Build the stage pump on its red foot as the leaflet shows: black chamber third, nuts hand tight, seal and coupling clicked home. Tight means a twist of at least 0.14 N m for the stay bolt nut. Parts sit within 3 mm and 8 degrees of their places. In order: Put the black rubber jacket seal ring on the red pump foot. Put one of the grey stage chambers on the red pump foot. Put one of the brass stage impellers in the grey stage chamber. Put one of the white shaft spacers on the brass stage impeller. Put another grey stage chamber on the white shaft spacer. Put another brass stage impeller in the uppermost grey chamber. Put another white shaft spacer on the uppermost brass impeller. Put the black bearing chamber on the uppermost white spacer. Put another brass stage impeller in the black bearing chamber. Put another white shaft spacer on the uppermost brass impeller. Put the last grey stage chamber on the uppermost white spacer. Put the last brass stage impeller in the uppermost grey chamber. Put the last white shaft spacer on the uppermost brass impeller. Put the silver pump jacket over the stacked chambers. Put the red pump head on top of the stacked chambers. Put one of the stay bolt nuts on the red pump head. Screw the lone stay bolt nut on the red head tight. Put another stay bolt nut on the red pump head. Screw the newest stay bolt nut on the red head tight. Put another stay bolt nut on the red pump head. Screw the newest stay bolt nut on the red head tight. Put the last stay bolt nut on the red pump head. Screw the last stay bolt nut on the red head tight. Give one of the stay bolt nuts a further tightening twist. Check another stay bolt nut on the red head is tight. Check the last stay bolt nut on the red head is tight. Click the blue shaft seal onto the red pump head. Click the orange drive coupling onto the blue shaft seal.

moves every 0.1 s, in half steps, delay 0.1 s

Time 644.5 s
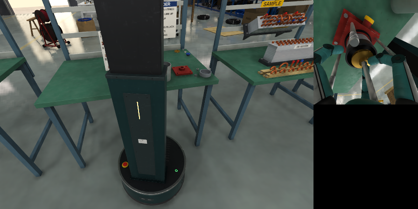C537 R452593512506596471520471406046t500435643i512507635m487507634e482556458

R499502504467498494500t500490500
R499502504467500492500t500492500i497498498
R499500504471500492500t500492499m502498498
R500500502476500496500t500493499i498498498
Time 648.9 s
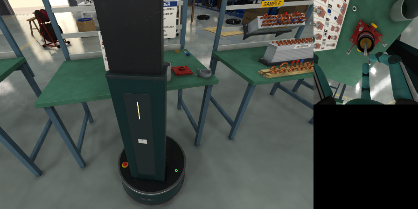C537 R452565514499600501521501402085t500384631i515509647m483510649e481556459

R500500500i502501502m498501502
Ri502501502m498501502
Rt500504504i509505505m491505504
Rt500514512i522513507m475515506
Rt500523515i540523505m461523503
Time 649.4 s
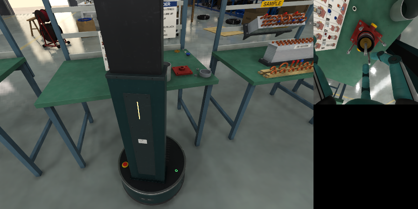C537 R452565514499600500521500402094t500387635i522513652m476514654e481556459

Rt500519513i539522501m463521499
Rt500515509i530517497m471517495
Rt500509505i519511495m483510495
hold
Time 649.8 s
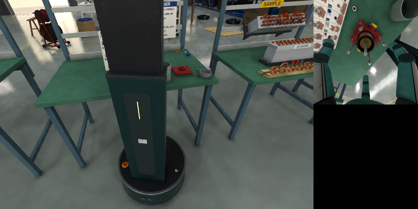C537 R452565514499600500521500402145t500411651i565538655m433539655e481556459

hold
R496498501497510506500t500508500i499499499m501499499
R489498502496522511500t500513500i493496500m507496500
R480502506492538519500t500512500i490494500m510494500
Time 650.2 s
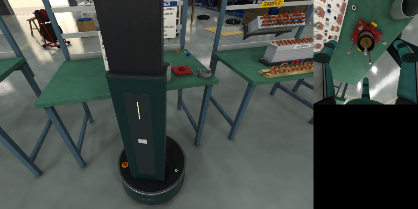C537 R451565514496600499516500401146t500420653i570541653m429541652e481556460

R471506511489550526500t500509500i490494500m510494500
R468508518488556528500t500506500i490494500m510494500
R469510523488558528500t500505500i490494500m510494500
R470510529487558528500t500505500i490494500m510494500
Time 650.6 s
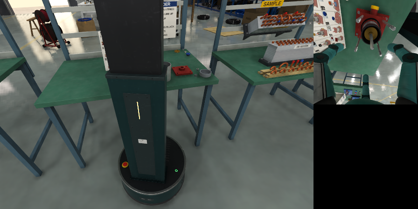C537 R445566517477597497481492402117t500432653i557533653m443533653e479555462

R471512533486558530500t500506500i490494500m510494500
R472514539485558528500t500507500i490494500m510494500
R474518542483558527500t500508500i490494500m510494500
R478522549481558527500t500509500i490494500m510494500
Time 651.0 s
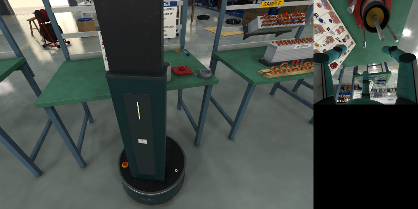C537 R438569525457590501445475420092t500440653i545526653m455526653e478555465

R482524552479558525500t500509500i490494500m510494500
R488526555477558522500t500508500i489494500m510494500
R491528555475558522500t500510500i489494500m511494500
R497532557476558520500t500512500i489494500m511494500
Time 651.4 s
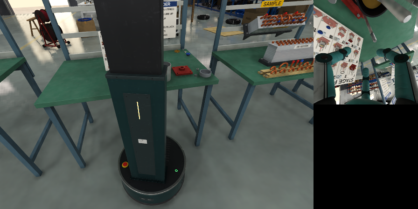C537 R435574536443582508425452454066t500451653i532519653m467519653e477553471

R503536558474560517500t500512500i491495500m510494500
R510536555474560517500t500513500i495497500m505497500
R515538552473558515500t500513500i497498500m504498500
R520538546473558513500t500502499i496498499m504498499
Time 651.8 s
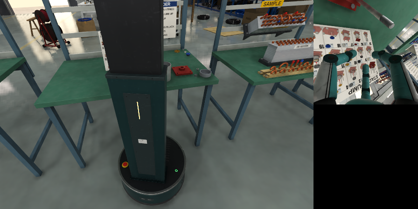C537 R436581548438576519422437499040t500468653i523513653m477513653e477551478

R521538541473560513500t500505497i491495496m509495496
R524538533473560511500t500502500i499500500m501500500
R525536527473558511500t500507499i495497498m505497498
R525536519473558511500t500510497i490495495m509495495
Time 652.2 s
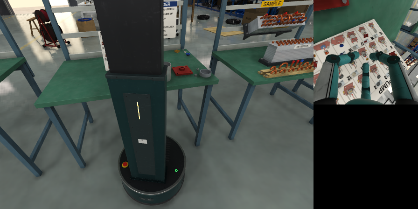C537 R440589556442575530438435543028t500473652i518510651m482510651e478549483

R526538511472560509500t500500501i504502501m496502501
R527536507470560509500t500498502
R530534504470560507500
R529532499470558507500
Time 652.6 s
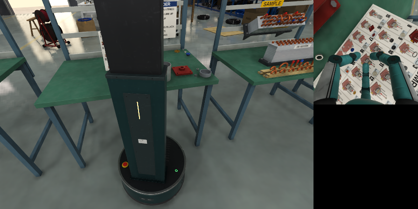C537 R446597559451579538469444577029t500476652i519511652m481511652e480548486

R529532497470558507500
R529530495469558504500
R529528495469558504500
R529526495469558504500
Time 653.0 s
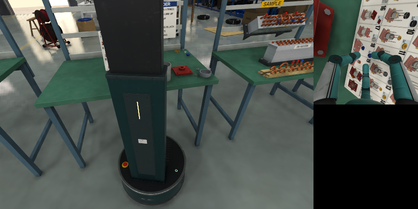C537 R453604558465586538508463592032t500476652i521512652m479512652e482548487

R530524493467558502500
R530520493467558500500
R530520493470560498500
R530520493470560496500
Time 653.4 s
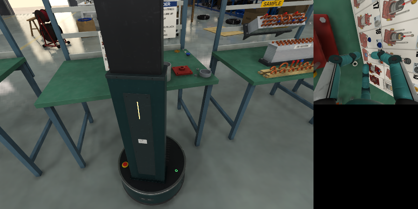C537 R459609557478593529548484586032t500476652i521512652m479512652e484547489

R530520493470560496500
R529520495472560495500
R527520495473560493500
R527522495473560491500
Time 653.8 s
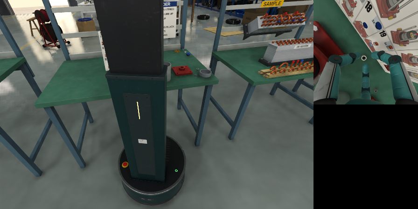C537 R466614555491598515581498559032t500476652i521512652m479512652e486546491

R523522494475556491500
R517522495483544493500
R511520498491528496500
R506514499494514497500
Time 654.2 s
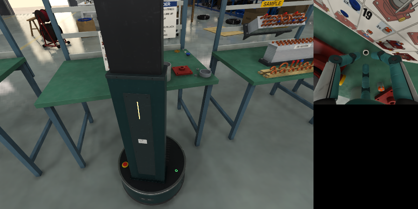C537 R470619553500600501596500527032t500476652i521512652m479512652e487545493

hold
R500500500500500500500
hold
R500502498
R500514498
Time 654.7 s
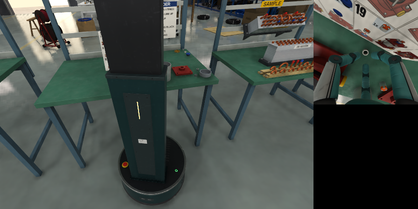C537 R471620553500600500597500523032t500476652i521512652m479512652e487544494

R498528500
R498536502
R500536502502500500500
R500530500
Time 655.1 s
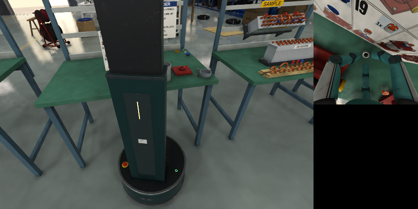C537 R471625553500600499597500523032t500476652i521512652m479512652e487543496

R500522500
R500512500
R500504500
Rt500499500
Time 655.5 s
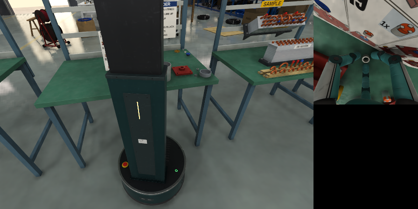C537 R471629553500600500597500523032t500476652i521512652m479512652e487541499

hold
Rt500502500i498499500m501499500
Rt500504501i497498501m503498501
hold
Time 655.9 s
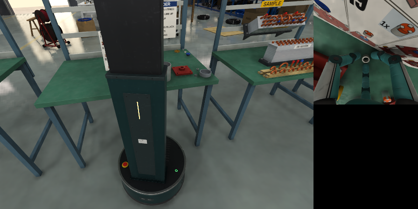C537 R471629553500600500597500523030t500477652i520512652m479512652e487541499

Rt500505500i496498500m504498500
Rt500506500i495497500m505497500
Rt500506500i495497500
Rt500505500i495497500m504498500
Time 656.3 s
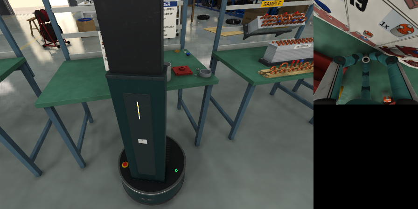C537 R471629553500600500597500523019t500483653i516509653m484509653e487541499

Rt500502499i498499499m502499499
Rt500505497i494496496m506496496
Rt500507496i491495495m509495495
hold
hold
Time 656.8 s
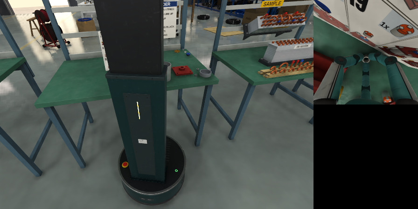C537 R470629553500600500597500523016t500485652i514508652m485509652e487541499

R500492498
R500478498
R500456500
R498440500500504500500
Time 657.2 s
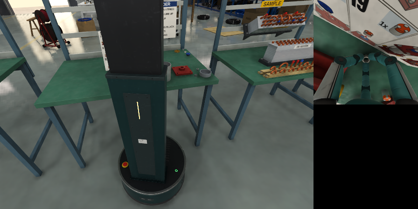C537 R471627553500600500597500523016t500485652i514508652m485508652e487542497

R486418497498518498500
R471400492497534495500
R458386486497546493500
R453382477499550494500
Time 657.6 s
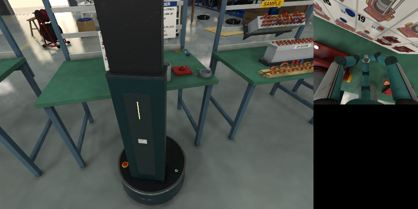C537 R468611553502600500599498511016t500485652i514508652m485508652e486547489

R451382466499544496500
R456386453498534498500
R463392436500530502500
R470398421503530505500
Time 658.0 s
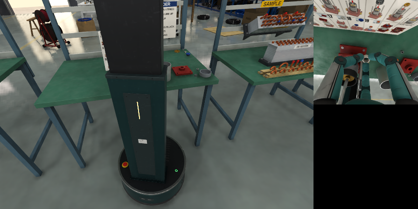C537 R458586546505600499598495480016t500485652i514508652m485508652e482550482

R476410410505530505500
R481424405505526507500
R489452408501510506500
R494478415498496502500
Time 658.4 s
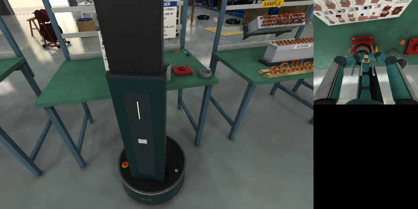C537 R453567529501600503592500460016t500485652i514508652m485508652e481553473

R498502436496488499500
R498512459496488499500
R499510482496492499500
hold
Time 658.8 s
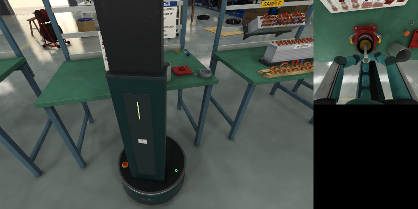C537 R452565515500600502594501465016t500485652i514508652m485508652e482555464

R500502500
hold
R500502500
R500510500
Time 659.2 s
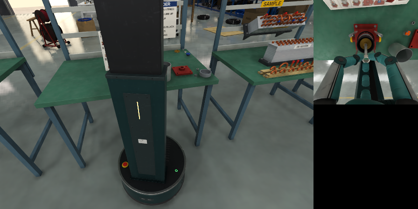C537 R452566514500600501594500466016t500485652i514508652m485508652e482555464

R498520502
R498526502
R500532500
R500552498
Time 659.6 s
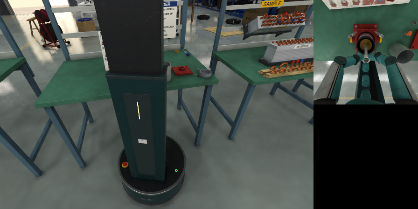C537 R451569514500600500594500466016t500485652i514508652m485508652e483555461

R500570500
R500568500
R500556500
R500544500
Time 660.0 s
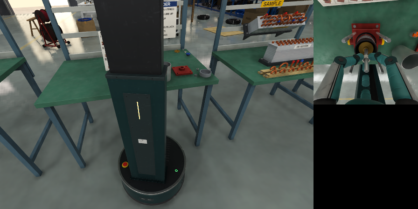C537 R451582514500600500594500466016t500485652i514508652m485508652e486556454

R500538500
R500534500
R500530500
R500520498
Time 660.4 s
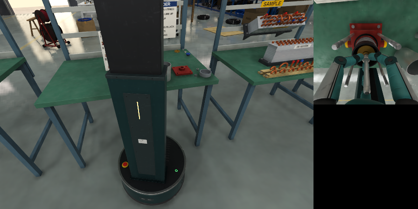C537 R451591514500600500594500466016t500485652i514508652m485508652e487556450

hold
R500500500
hold
Rt500504498i494497497m506497497
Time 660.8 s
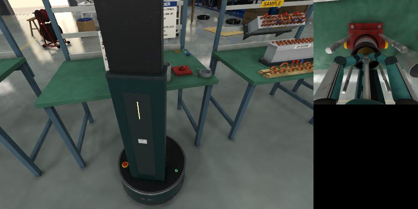C537 R451593514500600501594500466016t500485652i514508652m485508652e487556449

Rt500501499i498499499m502499499
Rt500499500i501500500m499500500
Rt500499500i501501500m499501500
Rt500498500i502501500m498501500
Rt500498500i502501500m498501500
Rt500497500i503502500m497502500
Rt500496500m498501500
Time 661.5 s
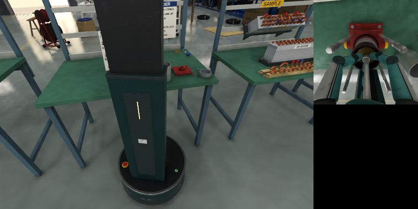C537 R451593514500600501594500466022t500482652i517510652m483510652e487556449

hold
Rt500498500
R500498500
R500486500
R500468500
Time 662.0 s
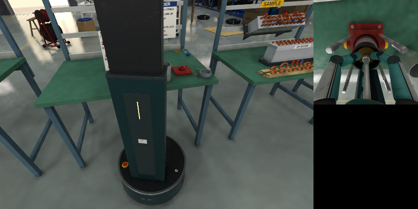C537 R451593514500600500594500466027t500478652i519511652m481511652e487556449

R500438500
R500414500
R500404500
R500406500
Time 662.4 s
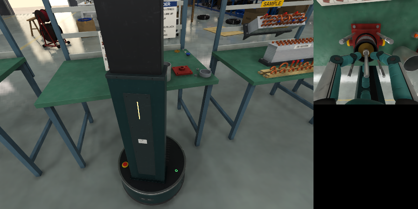C537 R451581514500600501594500466027t500478652i519511652m481511652e486556453

R500428502
R500454502
R500478500
hold
